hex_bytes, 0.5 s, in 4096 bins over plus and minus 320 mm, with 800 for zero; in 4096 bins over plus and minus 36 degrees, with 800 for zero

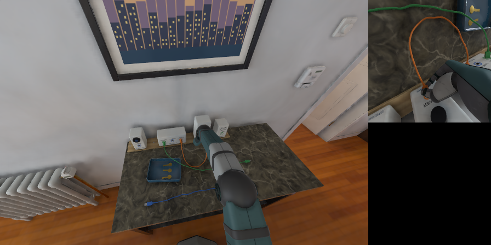R 133 704 533, 48 60 64, -70 70 -13, 1, tips 17 35 124, 16 58 124, 7 45 63. Base. Head 75 45. Camera 770, 0 71 71, 100 0 0

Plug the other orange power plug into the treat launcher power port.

7D07F1822800800800FFF7FA8057FC8007FA7FA800800800800800800800800
